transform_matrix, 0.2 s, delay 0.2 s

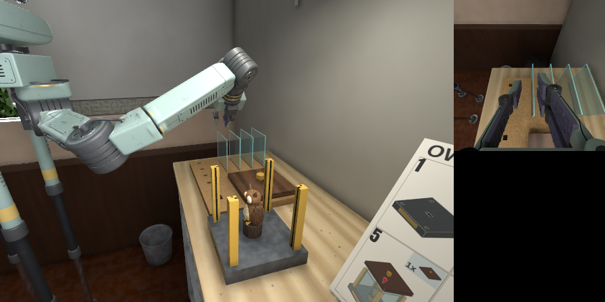R 749 -56 205, -5 73 -68, 100 7 0, 26. Base. Camera 601 -798 378, 20 91 -35, 97 -22 -1
matrix: -0.051 0.997 -0.049 0.749 0.680 0.071 0.730 -0.056 0.732 0.004 -0.682 0.205; gripper: 0.026
base: 0.000 0.000 0.000

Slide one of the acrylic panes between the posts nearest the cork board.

matrix: -0.051 0.998 -0.049 0.748 0.679 0.070 0.731 -0.057 0.733 0.004 -0.681 0.205
base: 0.005 0.028 0.016
